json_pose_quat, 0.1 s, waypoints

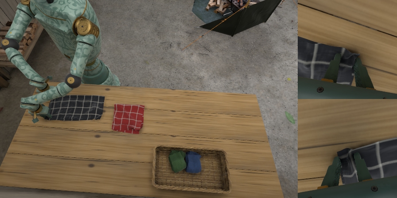R 439 67 794, 0 0 -100, -54 84 0, 29. L 572 148 794, -1 2 -100, 53 -85 -2, 28. Base. Camera 597 979 1900, -41 -24 -88, -52 85 1
{"right": {"position": [0.439, 0.067, 0.794], "rotation": [0.001, -0.283, 0.959, 0.002], "gripper": 0.029}, "left": {"position": [0.572, 0.148, 0.794], "rotation": [0.009, -0.961, -0.277, 0.002], "gripper": 0.028}, "base": [0.000, 0.000, 0.000]}

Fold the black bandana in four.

{"right": {"position": [0.439, 0.068, 0.790], "rotation": [0.000, -0.283, 0.959, 0.006], "gripper": 0.026}, "left": {"position": [0.571, 0.149, 0.791], "rotation": [0.013, -0.961, -0.278, 0.004], "gripper": 0.025}}
